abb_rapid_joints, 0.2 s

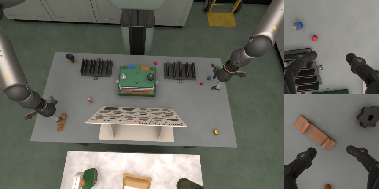R joints 88 50 -125 77 -54 6 -101, 543 -418 61, 0 -1 -100, -77 -64 1, 52, tips 0 -36 145, 23 103 129, 0 34 146, -23 101 131. L joints 102 84 -121 120 -72 -9 -69, 364 441 151, -1 0 -100, 97 -23 0, 51, tips 0 35 145, 23 -103 129, 0 -33 146, -23 -102 130. Torso joints 864. Base. Camera 749 35 906, -37 1 -93, -2 100 3
T_ROB_R: MoveAbsJ [87.8,50.1,-124.8,77.0,-53.8,6.2,-100.6], vmax, fine, tool0;
T_ROB_R: g_MoveTo 52.1;
T_ROB_R: Set_thumb [0.0,-36.1,144.8];
T_ROB_R: Set_index [23.0,103.0,128.9];
T_ROB_R: Set_middle [0.0,33.7,146.5];
T_ROB_R: Set_ring [-23.0,100.8,130.8];
T_ROB_L: MoveAbsJ [101.7,84.0,-121.4,120.0,-72.2,-8.9,-68.8], vmax, fine, tool0;
T_ROB_L: g_MoveTo 50.6;
T_ROB_L: Set_thumb [0.0,35.0,145.2];
T_ROB_L: Set_index [23.0,-102.6,129.3];
T_ROB_L: Set_middle [0.0,-33.3,146.1];
T_ROB_L: Set_ring [-23.0,-102.1,129.6];
Set_torso [864.3];
Set_base [0.0,0.0,0.0];

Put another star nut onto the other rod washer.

T_ROB_R: MoveAbsJ [87.7,50.5,-124.9,76.9,-53.5,6.4,-101.0], vmax, fine, tool0;
T_ROB_R: g_MoveTo 52.4;
T_ROB_R: Set_thumb [0.0,-36.0,144.9];
T_ROB_R: Set_index [23.0,103.0,129.1];
T_ROB_R: Set_middle [0.0,34.4,146.7];
T_ROB_R: Set_ring [-23.0,103.2,128.5];
T_ROB_L: MoveAbsJ [101.8,83.9,-121.3,120.8,-72.6,-9.2,-67.9], vmax, fine, tool0;
T_ROB_L: g_MoveTo 51.2;
T_ROB_L: Set_thumb [0.0,34.9,145.3];
T_ROB_L: Set_index [23.0,-101.9,129.1];
T_ROB_L: Set_middle [0.0,-33.6,146.1];
T_ROB_L: Set_ring [-23.0,-102.4,129.3];
Set_base [-13.3,-37.4,0.0];
